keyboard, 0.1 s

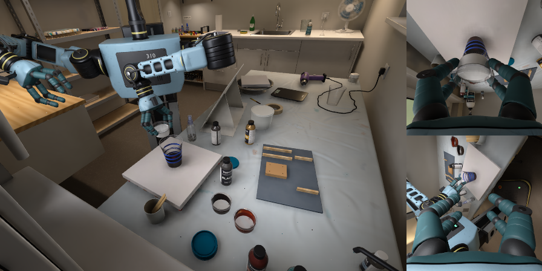R -484 227 603, 70 71 -2, -71 70 2, 48, tips 18 -32 131, 19 32 131, -19 32 131, -19 -32 131. L -188 399 636, 28 92 -27, 70 0 72, 47, tips 19 30 130, 19 -32 131, -19 -34 131, -19 33 131. Base. Camera 602, -3 57 82, 100 6 0

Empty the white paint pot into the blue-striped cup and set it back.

L> r3 w1 i3 j3 x15
